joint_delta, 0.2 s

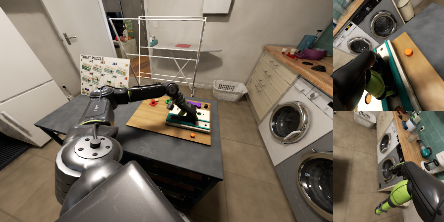R joints 9 129 19 115 -62 64 -145, 385 -305 345, 0 0 -100, 100 0 0, 96, tips 15 -12 123, 21 106 124, 4 106 125, -13 107 122, -28 104 102. L joints 61 68 -65 101 98 -57 -33, 470 280 33, 1 0 -100, -53 85 0, 11, tips 18 -28 106, 17 -65 107, 6 -43 74, -10 -40 66, -22 -39 59. Torso joints 351. Base. Head 45 42. Camera 80 59 507, 53 53 -67, 71 -71 0

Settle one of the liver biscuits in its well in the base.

L499500499500499500500493t500495500i501504500m500500500r500500500l500500500 E500500
